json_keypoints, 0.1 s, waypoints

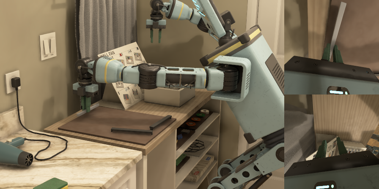R 611 -265 266, 1 0 -100, -96 -30 -1, 32. L 694 403 41, 0 0 -100, -100 5 0, 11. Base. Camera -333 2147 706, 38 -88 -28, -92 -39 0
{"right": {"points": [609.6, -265.1, 385.5, 636.2, -257.4, 265.8, 586.0, -272.8, 265.2]}, "left": {"points": [694.4, 402.5, 161.4, 679.0, 403.8, 41.4, 709.7, 402.3, 41.3]}, "base": [0.0, 0.0, 0.000]}

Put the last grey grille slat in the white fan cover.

{"right": {"points": [610.3, -265.8, 385.8, 636.3, -257.7, 266.0, 586.0, -272.6, 265.6]}, "left": {"points": [668.5, 400.9, 189.9, 658.3, 401.6, 69.9, 678.3, 400.6, 69.9]}, "base": [0.3, -0.4, 0.000]}
